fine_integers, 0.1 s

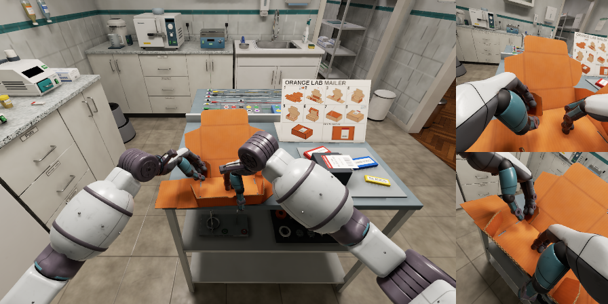R 688 -24 884, -21 -1 -98, 93 32 -20, 96, tips 22 -1 154, 30 115 155, 6 116 153. L 773 102 909, 5 -65 -76, -100 -7 -1, 23, tips 21 -36 153, 30 -80 155, 6 -80 154. Base. Head 0 38. Camera 201 -1 1457, 79 0 -62, 0 -100 0
68775,-2437,88395,-17299,-24168,1922,9616,2177,-134,15363,2993,11469,15493,650,11573,15334,77297,10164,90890,18862,-17577,6980,2325,2116,-3599,15298,3007,-7960,15463,581,-7968,15438,0,0,0,8,6645

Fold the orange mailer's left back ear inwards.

68437,-2538,87578,-17174,-23896,2265,9477,2154,-73,15369,2999,11443,15496,611,11406,15500,74993,14760,90592,18858,-17561,6986,2356,2165,-3553,15369,3003,-8020,15488,582,-7987,15446,-4,-16,0,12,6642
